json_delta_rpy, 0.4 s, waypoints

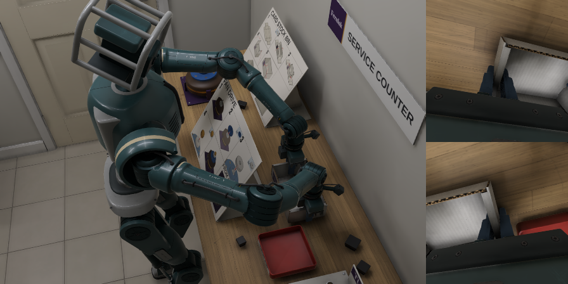R 508 -255 881, 1 -4 -100, 0 -100 4, 12. L 508 -67 899, -1 -1 -100, 0 -100 1, 14. Base. Camera 104 -1014 2153, 10 67 -74, 98 -20 -5

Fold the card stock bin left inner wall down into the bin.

{"right": {"position": {"x": -0.1, "y": -1.8, "z": -1.9}, "rotation": {"roll": -0.9, "pitch": 0.0, "yaw": -0.2}, "grip": 0.08}, "left": {"position": {"x": 0.7, "y": 0.4, "z": 2.4}, "rotation": {"roll": -0.1, "pitch": -0.1, "yaw": 0.0}, "grip": 0.08}}
